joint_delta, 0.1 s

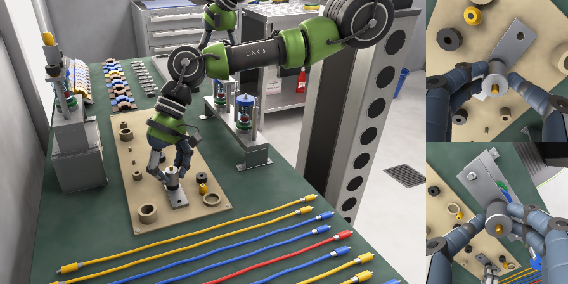R joints -51 -25 130 -39 -96 -106, 275 -90 199, -1 1 -100, -86 51 2, 22, tips 0 -20 145, 12 20 147, -12 19 146. L joints -15 -1 83 -33 -56 -123, 496 160 45, 0 0 -100, 87 49 0, 21, tips 0 20 145, 12 -18 146, -12 -19 146. Torso joints 813. Base. Camera 605 718 478, -30 -79 -53, -93 36 -2

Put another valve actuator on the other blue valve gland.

R500501502500498498504t500497500i500503500m500503500 L500500501500499500485t500489496i500509497m500509497 B500500500
